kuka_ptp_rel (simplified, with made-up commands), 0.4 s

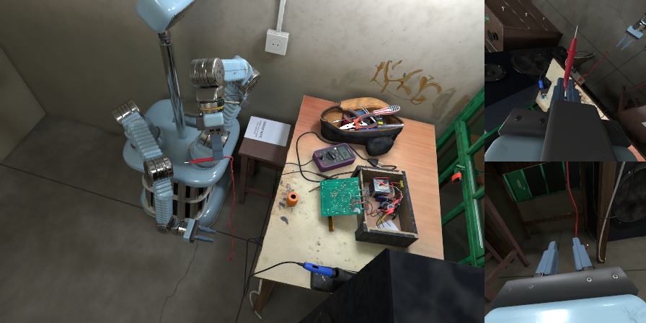R joints -49 98 -24 89 133 87 13, 368 296 360, -8 99 -10, 100 8 0, 31. L joints -1 -12 18 74 -39 95 -63, 377 347 1021, 49 28 -82, -75 -34 -57, 8. Torso joints 239. Camera 864 540 1729, -56 -14 -82, -29 96 4

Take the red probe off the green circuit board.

R: PTP_REL {A1 -3.27, A2 -11.52, A3 -5.59, A4 9.98, A5 -6.67, A6 0.41, A7 4.25}
L: PTP_REL {A1 0.50, A2 0.22, A3 -2.03, A4 1.96, A5 3.47, A6 1.02, A7 -0.25}
L: GRIP(0.2)
SET_torso({t1 2.1})
